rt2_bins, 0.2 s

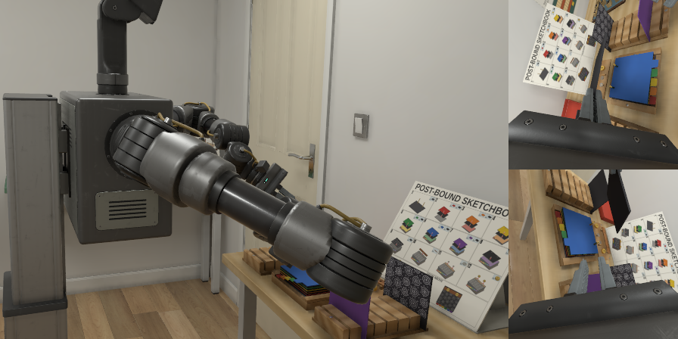R 469 -137 150, 69 49 -53, 61 -2 79, 20. L 548 66 206, 65 -51 -56, -64 1 -77, 3. Base. Camera -144 -1144 544, 41 89 -17, 91 -41 3

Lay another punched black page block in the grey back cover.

0 130 116 136 129 148 128 209 121 119 114 127 109 129 255 128 128 128
